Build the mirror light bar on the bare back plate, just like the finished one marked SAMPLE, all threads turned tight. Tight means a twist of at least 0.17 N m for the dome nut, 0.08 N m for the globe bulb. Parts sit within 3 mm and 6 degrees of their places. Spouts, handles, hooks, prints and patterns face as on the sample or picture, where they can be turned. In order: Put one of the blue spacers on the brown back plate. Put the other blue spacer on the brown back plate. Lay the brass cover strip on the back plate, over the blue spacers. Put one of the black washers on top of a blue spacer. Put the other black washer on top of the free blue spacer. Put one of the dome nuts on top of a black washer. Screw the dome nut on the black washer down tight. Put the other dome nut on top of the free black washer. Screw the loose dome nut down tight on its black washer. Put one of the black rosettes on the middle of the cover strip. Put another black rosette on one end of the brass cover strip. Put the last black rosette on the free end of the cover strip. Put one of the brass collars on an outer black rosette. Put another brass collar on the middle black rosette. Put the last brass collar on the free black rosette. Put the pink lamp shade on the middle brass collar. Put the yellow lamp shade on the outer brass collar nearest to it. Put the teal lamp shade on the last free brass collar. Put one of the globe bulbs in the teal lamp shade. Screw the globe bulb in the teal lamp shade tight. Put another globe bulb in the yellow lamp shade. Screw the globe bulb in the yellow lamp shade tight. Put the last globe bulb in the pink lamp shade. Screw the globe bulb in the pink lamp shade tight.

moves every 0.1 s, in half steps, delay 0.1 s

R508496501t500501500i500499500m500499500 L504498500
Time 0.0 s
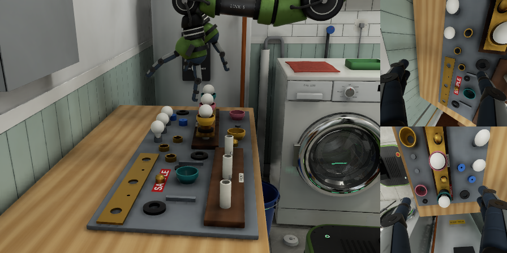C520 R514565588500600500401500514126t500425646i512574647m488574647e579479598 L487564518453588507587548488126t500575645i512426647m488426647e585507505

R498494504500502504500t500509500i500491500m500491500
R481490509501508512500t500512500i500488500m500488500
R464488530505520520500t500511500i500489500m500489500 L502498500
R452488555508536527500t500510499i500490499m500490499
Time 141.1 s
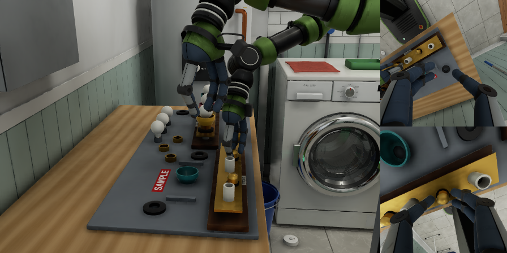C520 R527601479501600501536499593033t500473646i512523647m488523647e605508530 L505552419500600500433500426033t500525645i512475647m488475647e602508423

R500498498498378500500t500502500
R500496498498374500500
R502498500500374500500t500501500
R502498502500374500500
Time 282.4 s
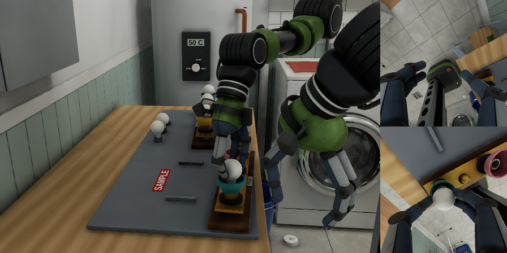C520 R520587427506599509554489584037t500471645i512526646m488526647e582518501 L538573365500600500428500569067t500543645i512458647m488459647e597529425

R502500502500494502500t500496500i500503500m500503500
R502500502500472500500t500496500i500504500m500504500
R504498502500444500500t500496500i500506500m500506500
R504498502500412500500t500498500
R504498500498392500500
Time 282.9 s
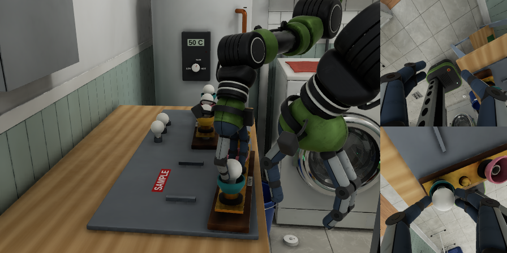C520 R520587427504599510540489591046t500467645i512530646m488530647e582518501 L538573365500600500428500569067t500543645i512458647m488459647e597529425

R504496500498380500500
R504496500498376500500
R504498500498376500500
R502498500498376500500
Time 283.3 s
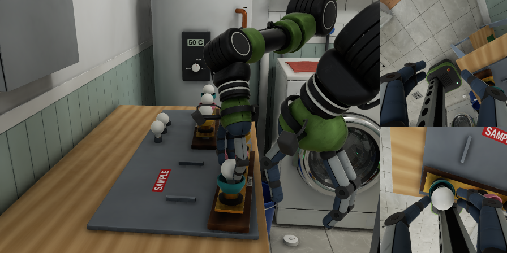C520 R520587427497599511471489595050t500466645i512533646m488533647e577515499 L538573365500600500428500569067t500543645i512458647m488459647e597529425

R502498502500376498500
R504498502500376498500
R504496504500376500500
R504496504500376500500
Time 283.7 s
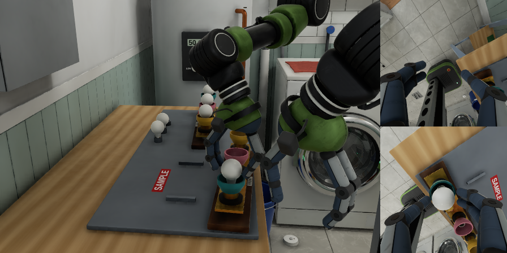C520 R520587427490599505412489547050t500466645i512533646m488533647e569508492 L538573365500600500428500569067t500543645i512458647m488459647e597529425

R504496504500376500500
R504498502500376498500
R502498504502376498500
R502496504502376500500
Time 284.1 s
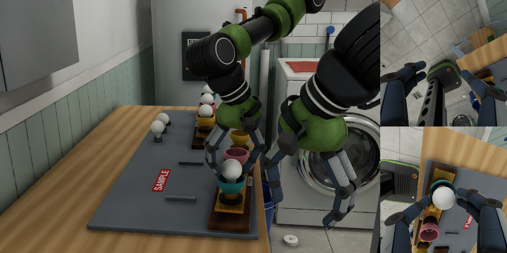C520 R520587427489599497405489472050t500466645i512533646m488533647e565501484 L538573365500600500428500569067t500543645i512458647m488459647e597529425

R502496504500376500500
R502498504500376500500
R502498502500376500500
R502498502502376500500
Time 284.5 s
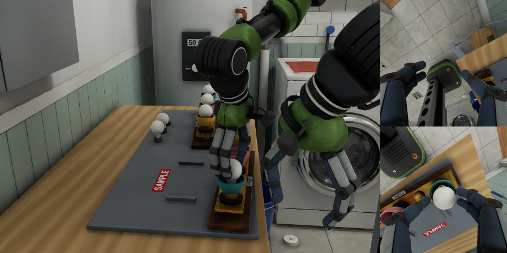C520 R520587428495599490452489413050t500466645i512533646m488533647e566498480 L538573365500600500428500569067t500543645i512458647m488459647e597529425

R502498502502376500500
R500498502500376502500
R500498502500376502500
R500498502500376502500
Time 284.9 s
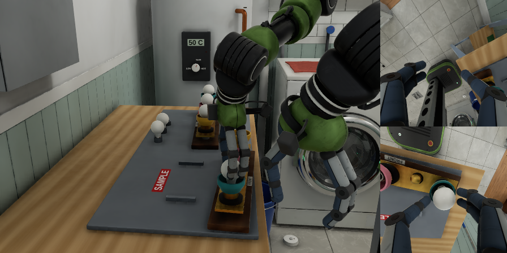C520 R520587427503599490527489404050t500466645i512533646m488533647e573504482 L538573365500600500428500569067t500543645i512458647m488459647e597529425

R502498502500376502500
R502498502500376500500
R502498500500376502500
R500498500500376502500
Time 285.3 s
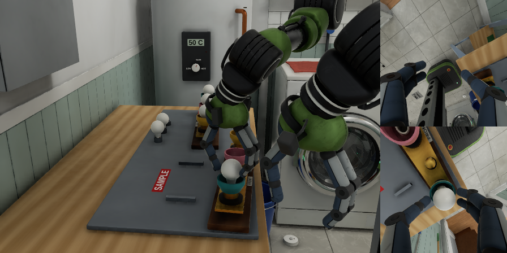C520 R520587427510599495587489452050t500466645i512533646m488533647e580513490 L538573365500600500428500569067t500543645i512458647m488459647e597529425

R502500500500378502500
R502500500500378502500
R502498500500388502500
R500498500498402502500
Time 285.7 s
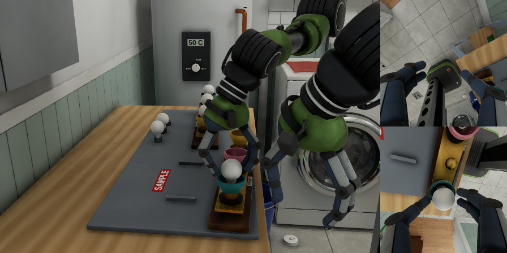C520 R520587427511599503596489526050t500466645i512533646m488533647e583517498 L538573365500600500428500569067t500543645i512458647m488459647e597529425

R500498500498436500500
hold
R502498502500492500500
hold
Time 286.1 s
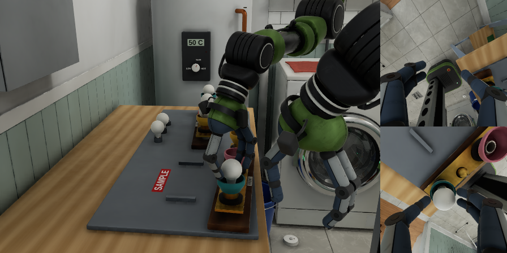C520 R520587427508599507575490566050t500466645i512533646m488533647e583519500 L538573365500600500428500569067t500543645i512458647m488459647e597529425

hold
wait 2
Rt500504500i500495500m500495499
hold
Rt500504500m500495500
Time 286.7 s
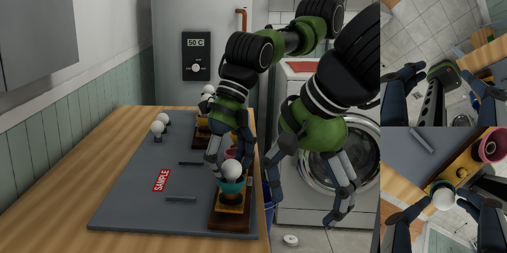C520 R520587427508599507574489566046t500468645i512531646m488531647e583519500 L538573365500600500428500569067t500543645i512458647m488459647e597529425

Rt500504500i500495500m500496500
Rt500504500i500495500m500496500
Rt500501500m500495500
Rt500499500i500501500
Rt500502500i500498500m500499500
Rt500507499i500496499m500497499
Ri500495499
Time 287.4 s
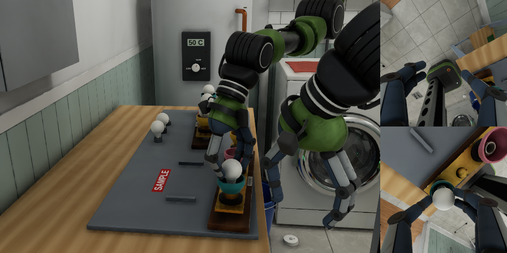C520 R520587427508599507574489566038t500471645i512526647m488526647e583519500 L538573365500600500428500569067t500543645i512458647m488459647e597529425

R502500502500516500500
R502500504500542500500t500506499i500495499m500495499
R502500504500574500500
R502500504500600500500t500507498
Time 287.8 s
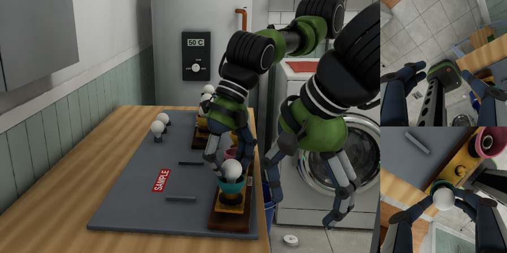C520 R520587427509599506584489553037t500472645i512525647m488526646e583518500 L538573365500600500428500569067t500543645i512458647m488459647e597529425

R502500504500616502500
R502500504500622502500t500508498i500494499m500495499
R502500506500624502500t500509498m500494499
R502500504500624500500
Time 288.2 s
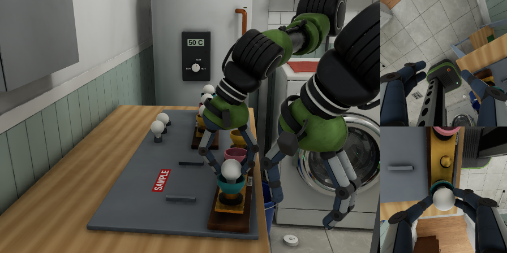C520 R520587427511599498598489486036t500472645i512525647m488526646e582516495 L538573365500600500428500569067t500543645i512458647m488459647e597529425

R504500504502624500500i500493498
R504500504502624500500m500493498
R504500504502624500500
R504500504502624500500
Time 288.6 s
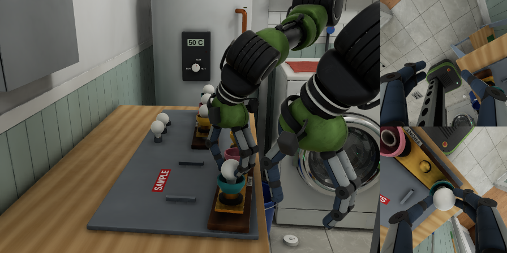C520 R520587427507599491560489421036t500473645i512525646m488526646e577510487 L538573365500600500428500569067t500543645i512458647m488459647e597529425

R504500504502624500500
R504498502502624500500
R504498502500624500500
R504500502500624500500
